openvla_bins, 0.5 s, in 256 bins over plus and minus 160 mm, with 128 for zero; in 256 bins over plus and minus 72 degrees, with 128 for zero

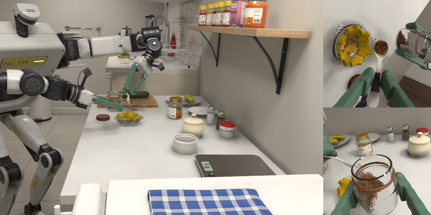R -182 -12 1171, 79 23 57, 52 24 -82, 61. L -148 -78 1308, -44 81 -38, -42 -57 -71, 12. Camera 1188, 4 -96 -27

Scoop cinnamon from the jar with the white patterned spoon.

128 128 128 128 128 128 107 109 124 128 125 104 151 23
